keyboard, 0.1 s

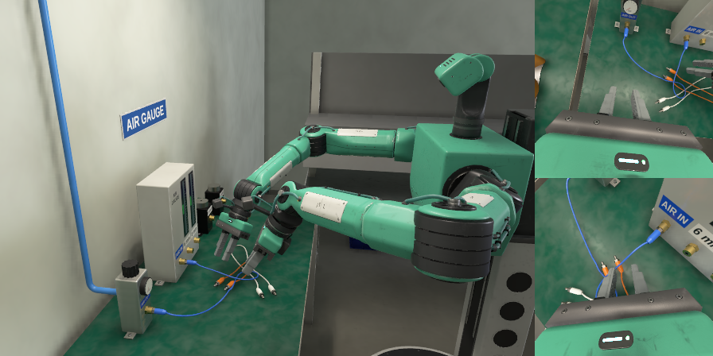R -136 650 1104, -38 85 -37, -70 -1 71, 28. L -39 523 841, -52 85 10, 17 -1 99, 28. Camera 734, 0 34 94, 100 -1 0

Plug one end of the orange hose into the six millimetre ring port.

R> d4 f9 w1 q4
